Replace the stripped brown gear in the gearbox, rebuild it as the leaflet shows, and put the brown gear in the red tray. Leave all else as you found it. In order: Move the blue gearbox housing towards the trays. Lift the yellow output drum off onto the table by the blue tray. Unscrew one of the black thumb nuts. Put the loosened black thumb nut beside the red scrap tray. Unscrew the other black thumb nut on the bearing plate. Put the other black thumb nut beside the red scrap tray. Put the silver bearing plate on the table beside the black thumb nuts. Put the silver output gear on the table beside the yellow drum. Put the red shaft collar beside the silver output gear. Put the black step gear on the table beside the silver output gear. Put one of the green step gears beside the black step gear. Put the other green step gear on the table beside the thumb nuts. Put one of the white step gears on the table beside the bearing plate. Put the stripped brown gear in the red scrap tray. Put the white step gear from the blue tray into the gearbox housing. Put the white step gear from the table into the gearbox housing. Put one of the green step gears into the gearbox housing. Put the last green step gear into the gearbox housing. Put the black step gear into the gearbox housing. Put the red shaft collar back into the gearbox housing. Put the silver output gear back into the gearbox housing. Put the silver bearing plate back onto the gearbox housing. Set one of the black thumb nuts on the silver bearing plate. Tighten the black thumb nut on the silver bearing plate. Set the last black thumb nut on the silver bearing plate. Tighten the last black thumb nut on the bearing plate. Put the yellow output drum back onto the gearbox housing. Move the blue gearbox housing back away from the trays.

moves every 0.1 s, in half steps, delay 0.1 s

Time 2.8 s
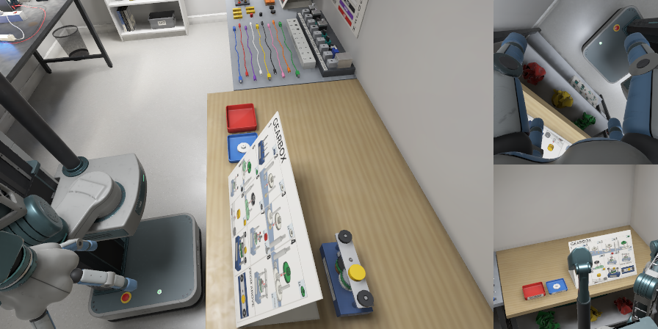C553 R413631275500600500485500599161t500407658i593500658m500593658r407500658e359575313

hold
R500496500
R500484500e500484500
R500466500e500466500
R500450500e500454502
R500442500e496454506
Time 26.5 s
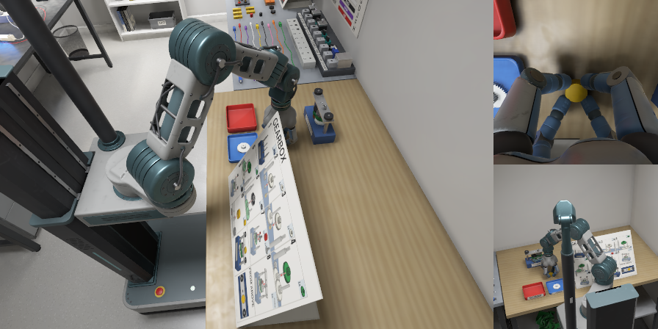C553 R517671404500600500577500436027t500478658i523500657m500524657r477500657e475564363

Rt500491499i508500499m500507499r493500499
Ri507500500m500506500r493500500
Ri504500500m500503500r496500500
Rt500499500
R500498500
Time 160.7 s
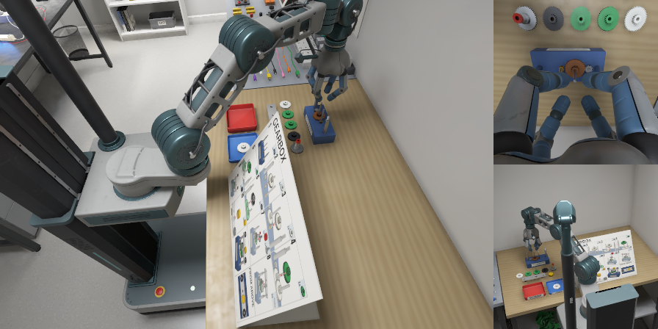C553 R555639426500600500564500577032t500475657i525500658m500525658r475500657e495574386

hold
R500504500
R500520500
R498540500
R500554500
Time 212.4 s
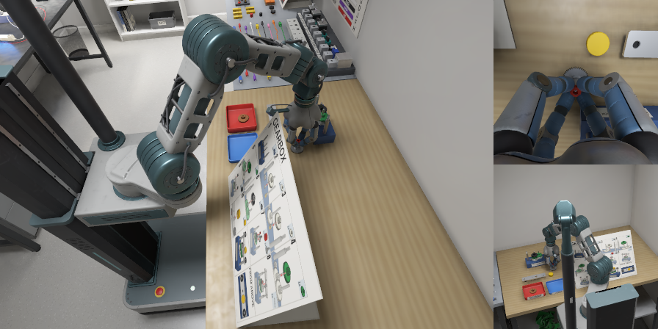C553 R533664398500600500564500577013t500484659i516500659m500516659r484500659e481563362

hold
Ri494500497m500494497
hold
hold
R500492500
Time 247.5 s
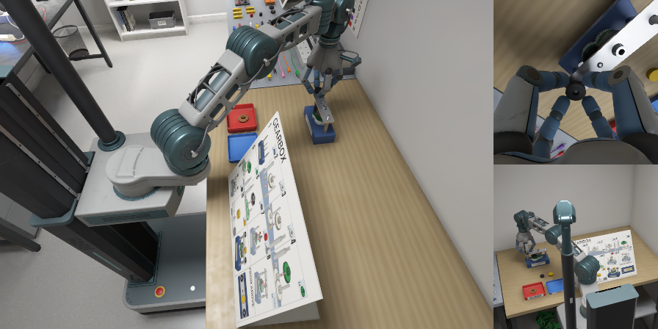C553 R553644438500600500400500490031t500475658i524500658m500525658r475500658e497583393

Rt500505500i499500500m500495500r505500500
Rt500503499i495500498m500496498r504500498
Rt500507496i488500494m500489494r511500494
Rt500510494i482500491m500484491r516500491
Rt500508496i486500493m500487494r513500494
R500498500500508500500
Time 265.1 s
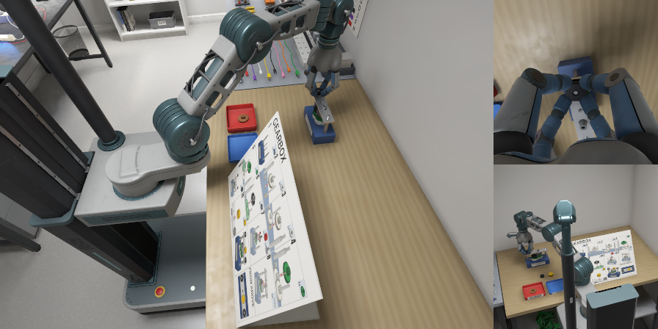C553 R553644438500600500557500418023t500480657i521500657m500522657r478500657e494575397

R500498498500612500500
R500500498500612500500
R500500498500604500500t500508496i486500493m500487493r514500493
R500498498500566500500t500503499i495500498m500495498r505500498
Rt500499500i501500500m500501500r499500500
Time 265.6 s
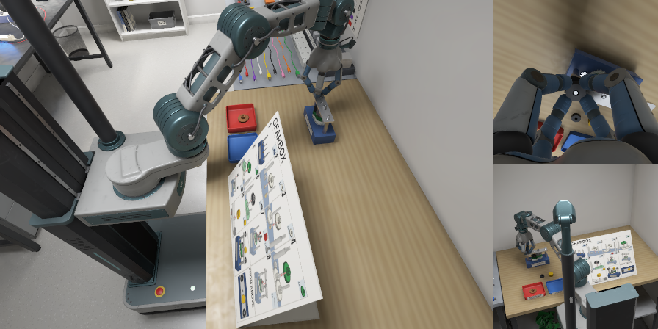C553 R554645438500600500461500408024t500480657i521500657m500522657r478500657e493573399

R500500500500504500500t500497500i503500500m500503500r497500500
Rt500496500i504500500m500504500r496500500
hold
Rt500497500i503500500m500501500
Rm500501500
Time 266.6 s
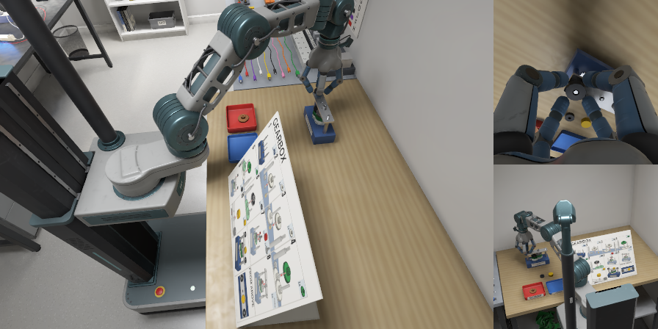C553 R553644438500600500491500400035t500473657i527500658m500527657r473500658e493573399

R500500500500388500500
R500500500500388500500
R500500498500390500500e507510487
R500500498500388500500
R500500498500388500500
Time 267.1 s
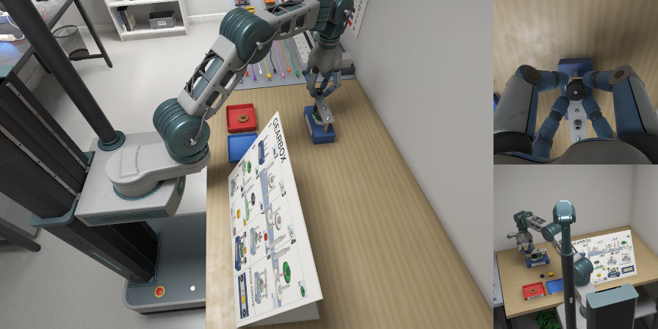C553 R553644438500600500580500440035t500473657i527500658m500527657r473500658e494575397

R500500500500388500500
R500500502500388500500
R502500500500390502500
R500500500500390502500
R500500500500388500500
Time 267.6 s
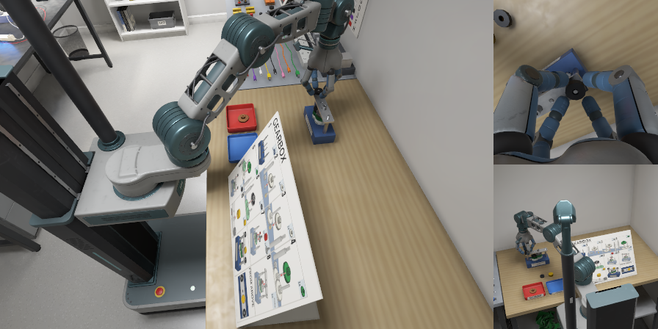C553 R554644438500600500596500528035t500473657i527500658m500527657r473500658e495577396

R500498498500388500500
R500500500500388500500
R500500500500388500500e503514494
R498500500500390500500
R500500500500390500500
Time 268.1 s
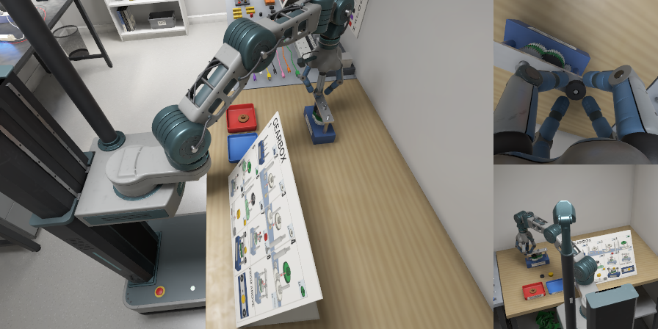C553 R554644438500600500526500597035t500473657i527500658m500527657r473500658e496579394

R500500502500388500500
R500500500500388500500
R500498498500388500500
R500500498500388500500
R498502502500388500500
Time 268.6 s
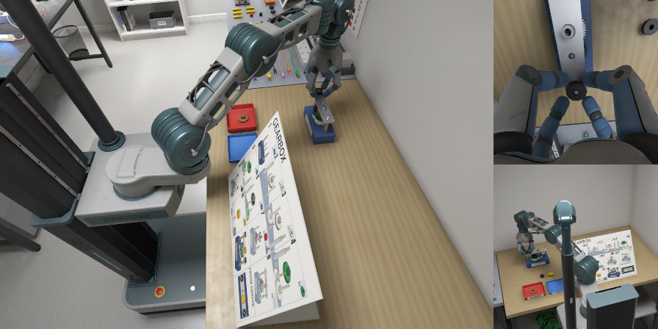C553 R553644438500600500424500565035t500473657i527500658m500527657r473500658e497581393

R500500500500390500500
R500498500500396500500
R500498500500434500500
R500500500500476500500
hold
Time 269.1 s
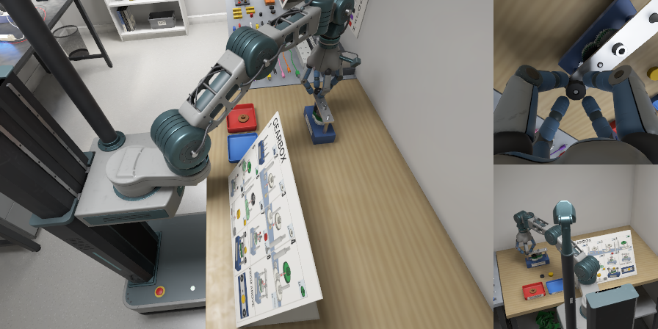C553 R553644438500600500400500492035t500473657i527500658m500527657r473500658e497583393

hold
Rt500505500i494500500m500496500r505500500
hold
Rt500505500i494500500m500496500r505500500
Rt500501500m500496500r505500500
Rt500501499m500499499r502500499
Rt500506497i490500495m500492496r508500496
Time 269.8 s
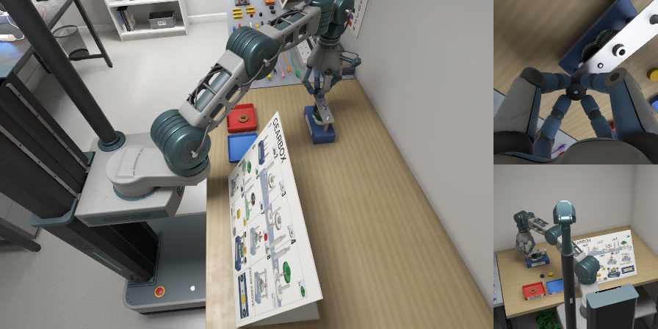C553 R553644438500600500400500491028t500477658i522500658m500524658r477500658e497583393

Rt500511495i484500492m500486493r514500493
Rt500513494i480500489m500482491r518500490
R500500500500524500500i481500490r518500491
R500500500500566500500t500511495m500483492
R500498500500598500500
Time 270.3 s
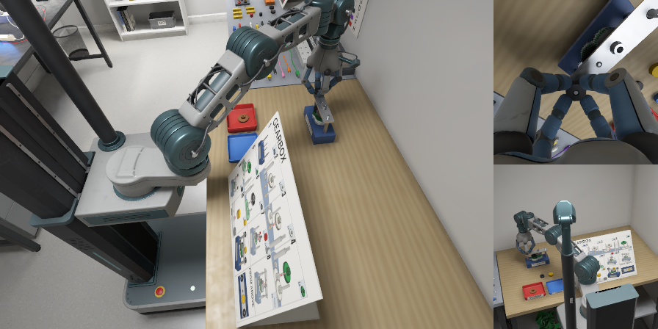C553 R554645438500600500400500497025t500479657i521500657m500522657r479500657e497583393

R500500500500610498500
R500500500500612498500e494488503
R500498500500612500500
R500498500500612500500
R500498500500612500500
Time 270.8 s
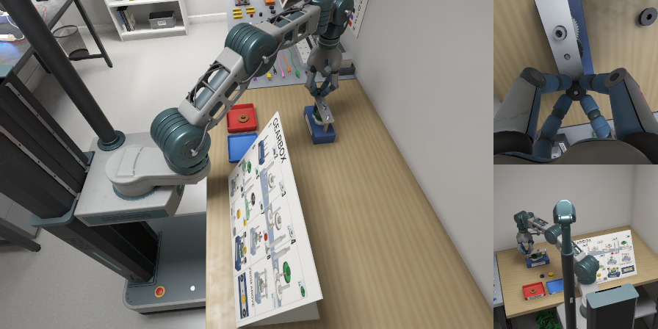C553 R553645438500600500449500586025t500479657i521500657m500522657r479500657e497581393

R500498500500612500500
R500500500500612500500
R502498500500612500500
R502498500500612500500
R502498500500612500500
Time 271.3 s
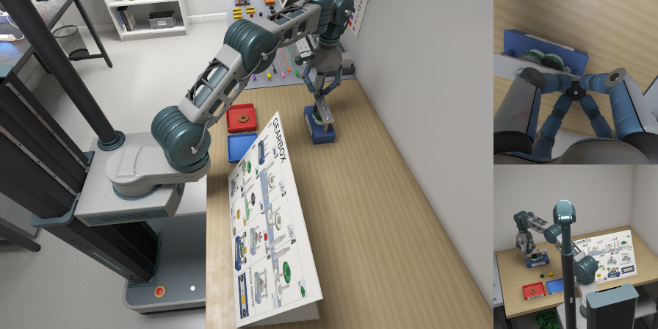C553 R553645438500600500538501593025t500479657i521500657m500522657r479500657e496580394

R502498500500612498500
R502498500500612498500
R502498500502612500500
R502498500502612500500
R502498500500612500500
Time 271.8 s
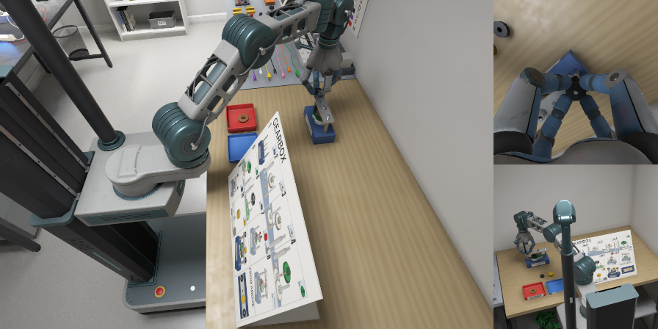C553 R553645438500600500599500516025t500479657i521500657m500522657r479500657e495577395

R502498500500612500500
R502498500500612500500
R502498498500612500500
R502498498500612498500e495496505
R500498498500612498500
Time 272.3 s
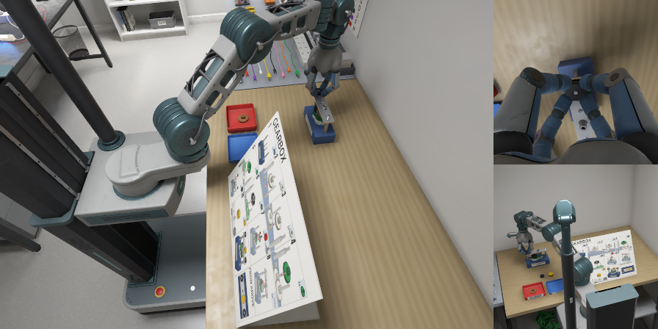C553 R553645438499600500557500418024t500479657i521500657m500522657r479500657e494575397

R500498498500612500500
R500498498500612500500
R500498498500612500500
R500498498500588500500t500506498i490500496m500492497r509500496
R500498500500546500500t500501500i499500500m500499500r499500500
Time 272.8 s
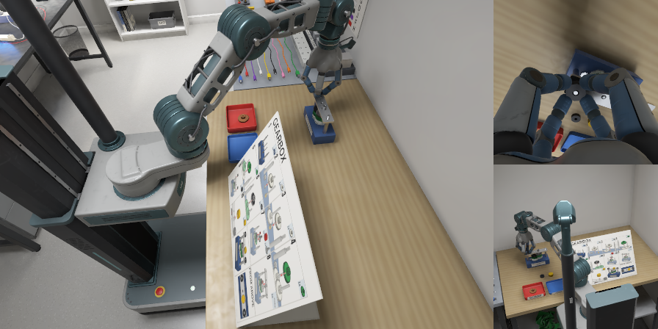C553 R553645438500600500462500408025t500479657i521500657m500522657r479500657e493574399

Rt500498500i502500500m500502500r498500500
Rt500496500i504500500m500504500r496500500
Rt500494500i507500500m500506500r495500500
Rt500494500i507500500r495500500
Rt500497500i504500500m500503500r497500500
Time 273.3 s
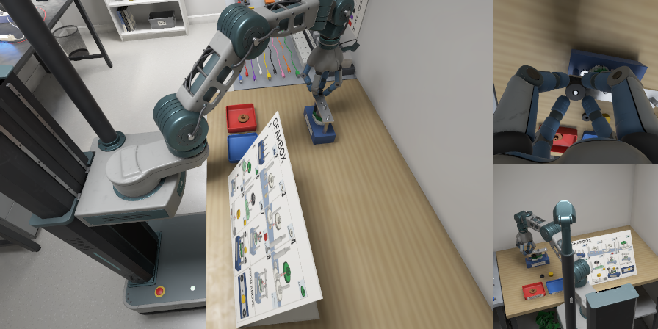C553 R554644438500600500451500413033t500475657i525500658m500526657r474500657e493573399

Rt500499500
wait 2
R500490498
R498480498500494500500
R494474497500460500500
R487476493500422500500
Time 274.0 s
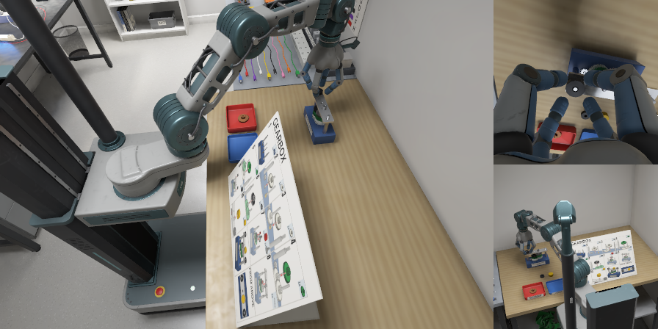C553 R553643438500600500452500412039t500471657i529500658m500529657r471500657e492573399

R472484485500402500500
R457494475500398500500
R440502469500398500500e464458448
R431508464500400500500
R431520462500400502500
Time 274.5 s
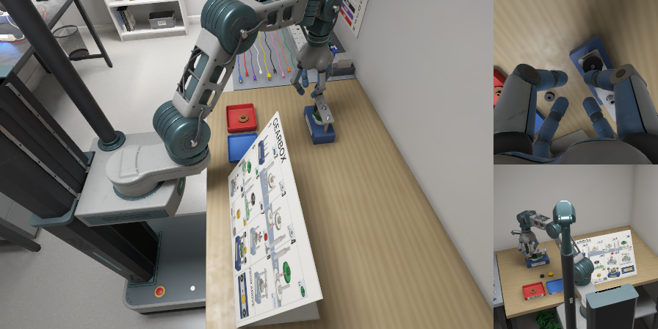C553 R542640432501600500542500409039t500471657i529500658m500529657r471500657e486565391

R434534465498400502500
R440548469498400502500
R444554468500400502500
R444558470500400502500
R446558472500400500500
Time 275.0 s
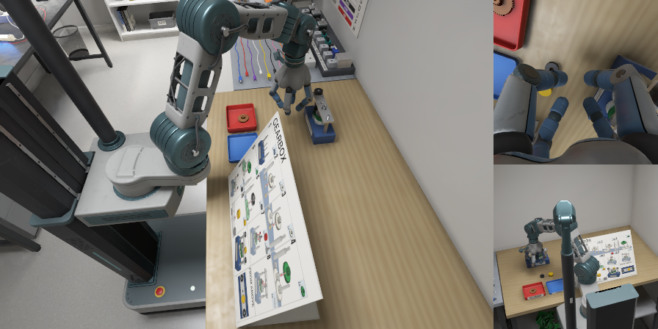C553 R528650424500600500595500469039t500471657i529500658m500529657r471500657e477558380

R453552475500400500500
R461544478500400502500
R476538487500398502500
R489534495500406500500
R498520498500440500500
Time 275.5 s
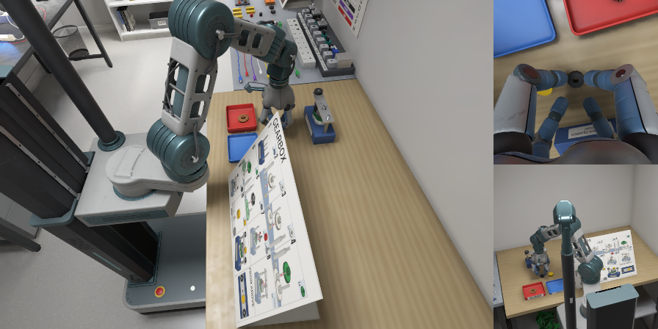C553 R516664418500600500576500565039t500471657i529500658m500529657r471500657e474558375

hold
R500500500
hold
hold
hold
R500514502
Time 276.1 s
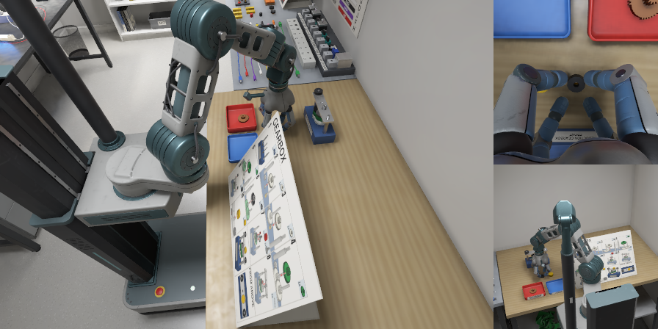C553 R516665418500600500564500577039t500471657i529500658m500529657r471500657e475559376

R500528502
R500528502
R500518500
R500508498
R500504498
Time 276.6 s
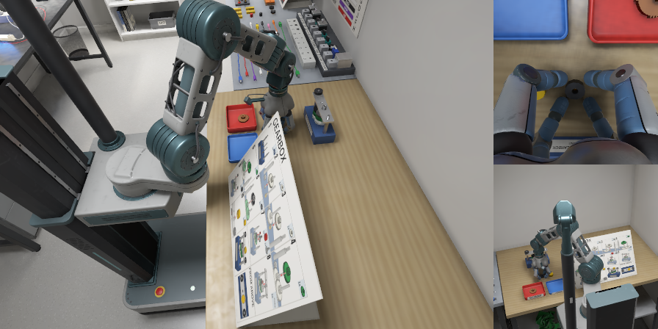C553 R516670419500600500564500577039t500471657i529500658m500529657r471500657e477560378

hold
Rt500505500i494500500m500496500r505500500
hold
Rt500505500i494500500m500496500r505500500
Rt500505500i494500499m500496500r505500500
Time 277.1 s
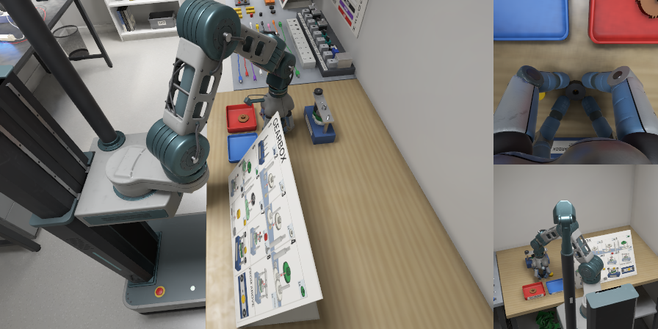C553 R516671419500600500564500577032t500476657i524500658m500526657r475500657e477561378

Rt500505500i494500499m500496500r505500500
Rt500499500i499500500m500496501r501500500
Rt500502499i496500498m500498499r504500498
Rt500507497i489500495m500491496r511500495
Rt500512494i483500491m500485492r517500491
Rt500513494i481500490m500483491r519500490
